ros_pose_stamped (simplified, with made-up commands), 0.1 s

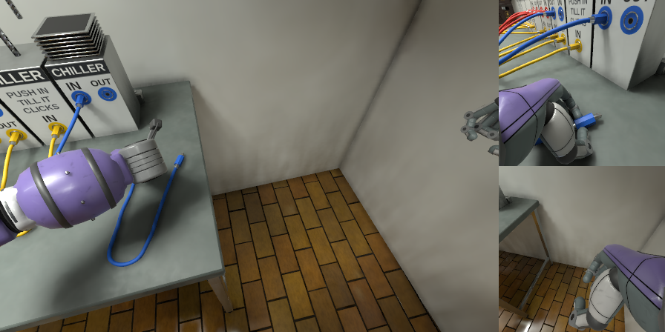R 425 -403 191, -26 42 -87, 96 17 -20, 16, tips 17 25 107, 17 68 108, 6 43 74, -10 40 66. L 548 292 -2, 53 -5 -85, -8 -100 0, 6, tips 17 -31 107, 18 -61 109, 6 -44 73, -10 -40 65. Base. Head 0 52. Camera 143 0 500, 62 0 -79, 0 -100 0
right_pose: {position: {x: 0.4247, y: -0.4029, z: 0.1911}, orientation: {x: -0.639, y: -0.727, z: -0.073, w: 0.242}}
right_gripper: {position: 0.0155}
right_thumb: {thumb_x: 0.0174, thumb_y: 0.0255, thumb_z: 0.1065}
right_index: {index_x: 0.0171, index_y: 0.0685, index_z: 0.1077}
right_middle: {middle_x: 0.0063, middle_y: 0.0435, middle_z: 0.0742}
right_ring: {ring_x: -0.0100, ring_y: 0.0401, ring_z: 0.0659}
left_pose: {position: {x: 0.5482, y: 0.2916, z: -0.0016}, orientation: {x: 0.960, y: -0.040, z: 0.275, w: 0.013}}
left_gripper: {position: 0.0058}
left_thumb: {thumb_x: 0.0173, thumb_y: -0.0313, thumb_z: 0.1067}
left_index: {index_x: 0.0179, index_y: -0.0608, index_z: 0.1085}
left_middle: {middle_x: 0.0064, middle_y: -0.0436, middle_z: 0.0732}
left_ring: {ring_x: -0.0098, ring_y: -0.0399, ring_z: 0.0651}
base: {forward: 0.0000, left: 0.0000, turn_left: 0.000}
head: {pan: 0.000, tilt: 0.906}

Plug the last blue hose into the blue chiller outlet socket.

right_pose: {position: {x: 0.4251, y: -0.4029, z: 0.1911}, orientation: {x: -0.639, y: -0.727, z: -0.073, w: 0.242}}
right_gripper: {position: 0.0154}
right_thumb: {thumb_x: 0.0175, thumb_y: 0.0256, thumb_z: 0.1065}
right_index: {index_x: 0.0169, index_y: 0.0687, index_z: 0.1077}
right_middle: {middle_x: 0.0063, middle_y: 0.0439, middle_z: 0.0737}
right_ring: {ring_x: -0.0100, ring_y: 0.0400, ring_z: 0.0659}
left_pose: {position: {x: 0.5485, y: 0.2912, z: -0.0037}, orientation: {x: 0.960, y: -0.040, z: 0.276, w: 0.014}}
left_gripper: {position: 0.0000}
left_thumb: {thumb_x: 0.0173, thumb_y: -0.0353, thumb_z: 0.1047}
left_index: {index_x: 0.0189, index_y: -0.0548, index_z: 0.1055}
left_middle: {middle_x: 0.0064, middle_y: -0.0437, middle_z: 0.0742}
left_ring: {ring_x: -0.0099, ring_y: -0.0403, ring_z: 0.0669}
base: {forward: 0.0002, left: 0.0000, turn_left: 0.000}
head: {pan: 0.002, tilt: 0.906}
